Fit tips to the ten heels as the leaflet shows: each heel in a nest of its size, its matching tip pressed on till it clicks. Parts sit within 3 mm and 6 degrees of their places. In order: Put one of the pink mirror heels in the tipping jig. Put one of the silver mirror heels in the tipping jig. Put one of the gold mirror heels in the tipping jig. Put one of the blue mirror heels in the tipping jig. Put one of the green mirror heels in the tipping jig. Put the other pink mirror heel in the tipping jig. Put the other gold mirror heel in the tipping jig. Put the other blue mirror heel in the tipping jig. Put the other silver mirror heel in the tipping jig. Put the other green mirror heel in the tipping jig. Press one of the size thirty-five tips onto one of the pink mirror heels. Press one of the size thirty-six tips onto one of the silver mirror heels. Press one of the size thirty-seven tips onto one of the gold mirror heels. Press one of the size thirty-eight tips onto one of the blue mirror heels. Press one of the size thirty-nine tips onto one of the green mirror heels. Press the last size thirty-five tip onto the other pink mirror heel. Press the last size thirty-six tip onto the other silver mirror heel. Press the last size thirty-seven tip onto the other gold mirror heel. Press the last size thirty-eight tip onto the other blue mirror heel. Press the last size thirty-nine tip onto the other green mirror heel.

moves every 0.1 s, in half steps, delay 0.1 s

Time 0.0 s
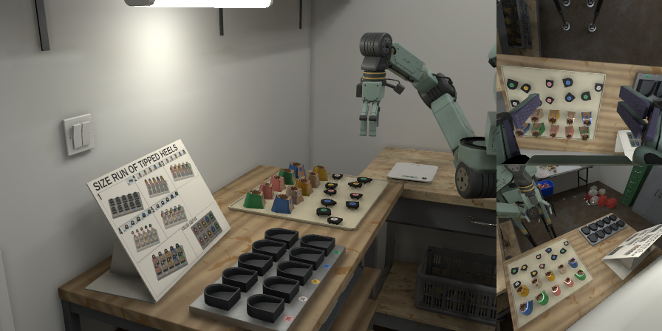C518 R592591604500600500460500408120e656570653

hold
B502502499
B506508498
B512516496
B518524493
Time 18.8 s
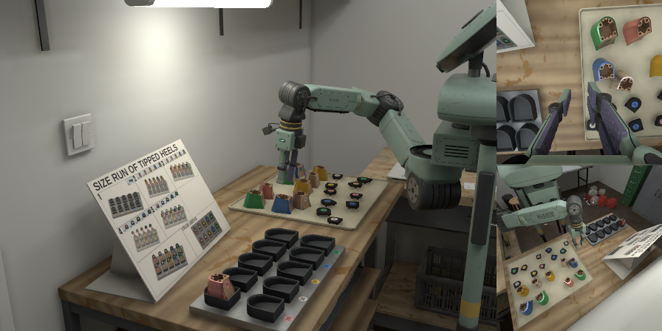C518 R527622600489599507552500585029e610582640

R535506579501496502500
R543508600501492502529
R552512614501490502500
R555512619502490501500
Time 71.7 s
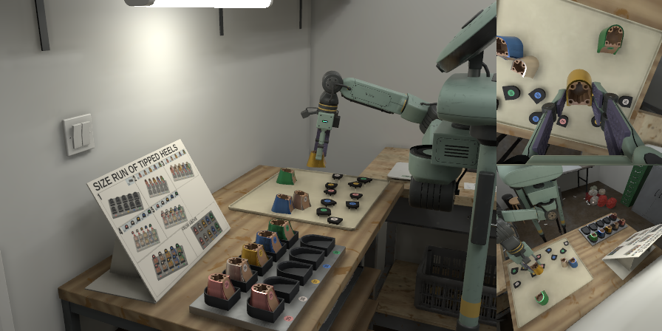C518 R562622659486599504522499598043e654591640

R468500361495506497500
R466502362495506497500
R467502364496506495500e449474504
R467502366497506497500e429488512
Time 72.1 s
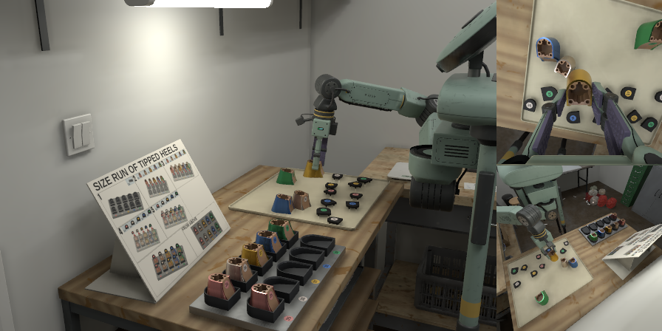C518 R556622631489599504527499596043e649584638

R467500364497508497500e417492514
R466500362497508497500e401490512
R467500364497506497500e386496510
R467502364497506497500e379492500
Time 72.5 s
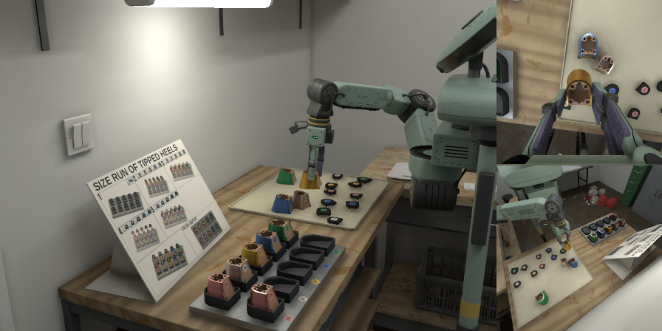C518 R549622603492600504532499595043e633581640

R467502364497506497500e368494488
R467500364497508497500e357504481
R467500366495508497500e355506467
R467502364495506497500e355504450
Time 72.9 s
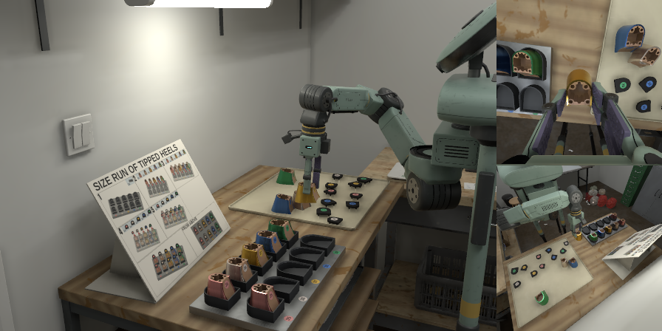C518 R542622575495600503536499593043e606579638

R467500366497506497500e359508437
R467500366497506497500e371500423
R467500364497508497500e376506411
R466500362498508499500e388502401
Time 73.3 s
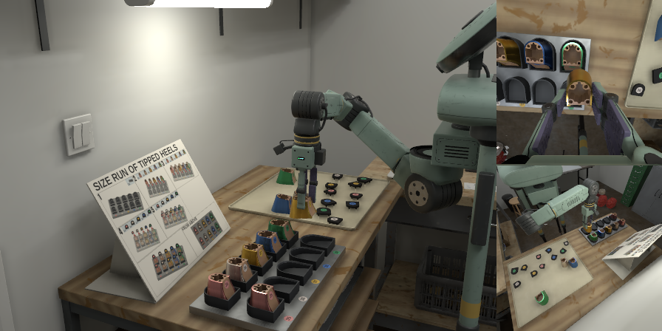C518 R536622548498600502541499591043e577580625

R467504366498506499500e395516395
R468510368498504499500e411512393
R472522383e433510405
R478532409498502501500
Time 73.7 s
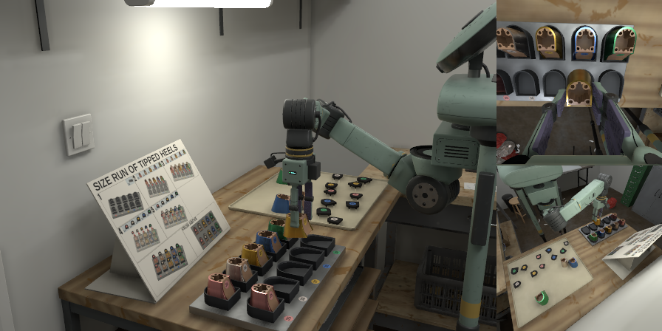C518 R529623520501600501545499589043e555581603

R486538444
R492540471
R495526491
hold
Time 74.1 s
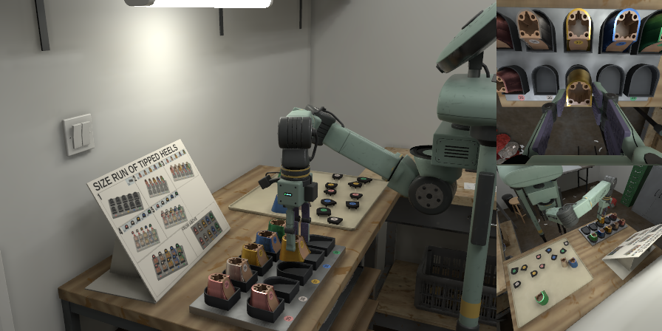C518 R526630506501600501546499589043e548583592

hold
hold
hold
R500512500
R500522500
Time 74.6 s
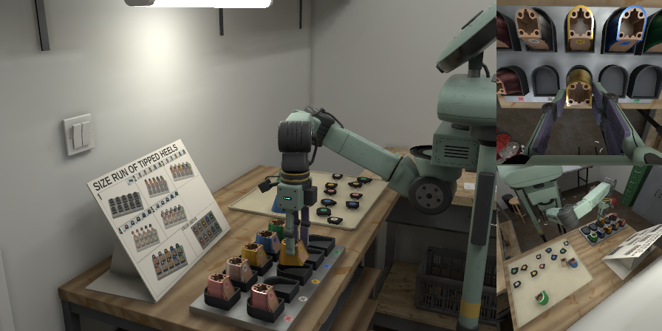C518 R526631506500600500546500589043e548583592

R500530500
R500530500
R502528501
R500520500
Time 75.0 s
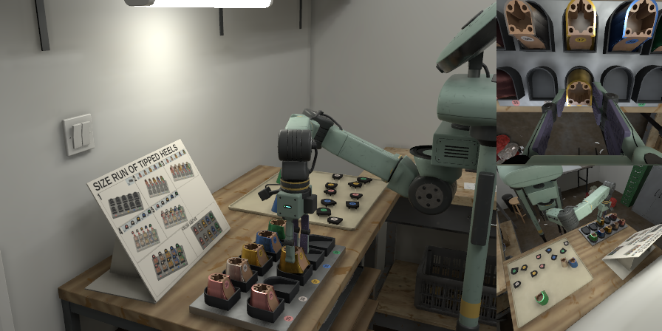C518 R526637506500600500546499589043e547586593

R500512500
R500506500500500500517
hold
hold
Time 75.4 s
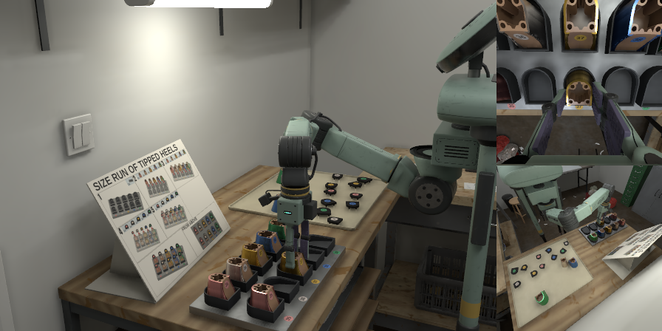C518 R526640506500600500546500589043e547587593

hold
hold
hold
hold
